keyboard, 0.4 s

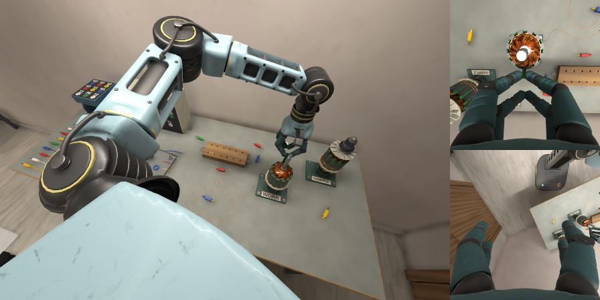R 435 54 -170, 0 100 0, -74 0 67, 112, tips 19 -66 131, 19 66 131, -19 66 131, -19 -66 131. L 205 442 322, 0 100 -9, -95 3 30, 2, tips 18 7 131, 19 -11 131, -19 -5 130, -19 6 130. Base. Head 42 54. Camera 644, 0 81 59, 100 0 0

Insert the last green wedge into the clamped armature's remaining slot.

L> f10 x2
